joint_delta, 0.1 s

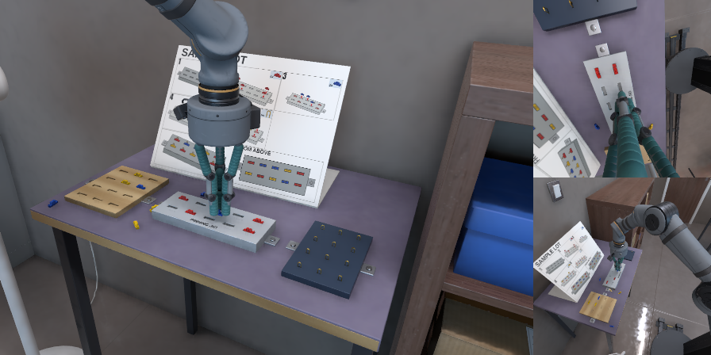R joints 6 24 58 72 -16 59 14, 616 -249 53, 0 0 -100, -86 -51 0, 9. Torso joints 772. Base. Camera 88 -580 441, 81 37 -46, 43 -90 4

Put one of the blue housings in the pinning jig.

R522490515469494515484499 B500500500
